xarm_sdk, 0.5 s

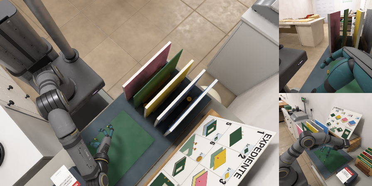R 384 -16 961, -75 1 -66, 2 100 0, 79, tips 13 -15 102, 18 54 105, 3 100 103. Base. Camera 574 48 1833, -21 21 -95, 72 69 0
arm.set_servo_cartesian([383.6, -15.8, 960.6, 179.9, -48.8, 179.2])
arm.set_gripper_position(834)
arm.move_thumb(12.8, -14.9, 101.5)
arm.move_index(17.6, 54.1, 105.4)
arm.move_middle(3.3, 99.5, 103.3)
base.move(0.0, 0.0, 0.0)

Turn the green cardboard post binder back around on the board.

arm.set_servo_cartesian([376.5, -15.2, 930.6, 179.9, -53.4, 179.2])
arm.set_gripper_position(837)
arm.move_thumb(12.6, -14.3, 101.3)
arm.move_index(17.6, 53.9, 105.4)
arm.move_middle(3.4, 99.6, 103.3)
base.move(0.1, -0.2, 0.0)
